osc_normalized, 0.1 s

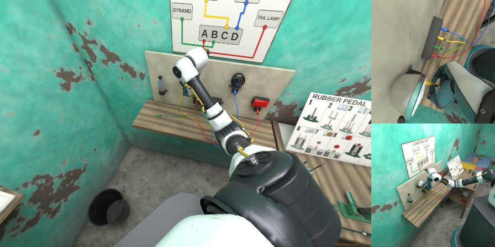R 536 -450 203, 80 11 -59, -53 -32 -79, 1, tips 18 35 106, 19 56 108, 6 45 63, -10 43 56, -22 42 51. Base. Head -41 48. Camera 70 -56 639, 48 -43 -77, -65 -76 2

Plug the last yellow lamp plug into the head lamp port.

[0.007, -0.014, 0.000, 0.000, 0.000, 0.000, 1.00, 0.000, 0.000, 0.000, 0.000, 0.000, 0.000, 0.000, 0.000, 0.000, 0.000, 0.000, 0.000, 0.000, 0.000, 0.000, 0.000, 0.000, 0.000, 0.000, 0.000]
